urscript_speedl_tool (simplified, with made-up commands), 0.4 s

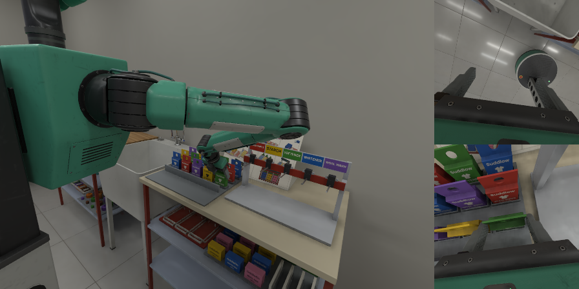R 41 404 881, 34 82 46, 80 0 -59, 70. L -752 105 1043, 0 100 0, 92 0 -38, 110. Base. Camera 481, 2 28 96, 100 -6 0

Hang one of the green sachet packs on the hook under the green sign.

right: speedl(in_tool([0.000, 0.000, 0.002, 0.00, 0.00, 0.00]), a=5)
right: rq_move(99)
left: speedl(in_tool([0.000, 0.000, 0.000, 0.00, 0.00, 0.00]), a=5)
left: rq_move(0)
set_base([0.000, 0.000, 0.000])
